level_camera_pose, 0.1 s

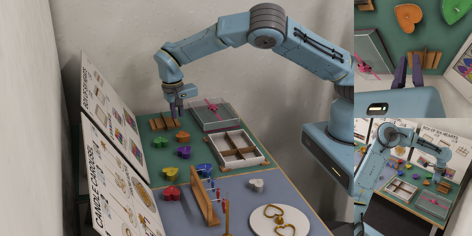R -34 681 1343, 4 100 2, -92 5 -40, 13. Camera 745, -2 46 89, 100 4 0
R492670586504600502408505460013

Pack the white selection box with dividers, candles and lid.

R483673592501600501403501474013
